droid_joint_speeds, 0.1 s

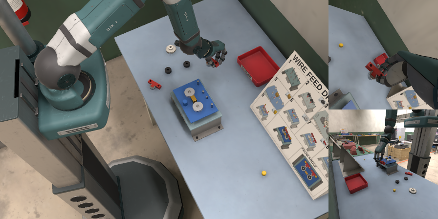R joints -23 61 110 -28 -9, 533 214 998, 5 -9 -100, 86 51 0, 11, tips 15 34 124, 24 60 125, 6 60 125. Torso joints 937. Base. Camera 315 -617 2138, -1 51 -86, 98 -18 -12

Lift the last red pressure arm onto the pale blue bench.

[-0.24, 0.54, -0.74, 0.17, -0.01, 1.00, 0.000, 0.000, 0.000, 0.000, 0.000, 0.000, 0.000, 0.000, 0.000, 0.000, 0.000, 0.000, 0.00]
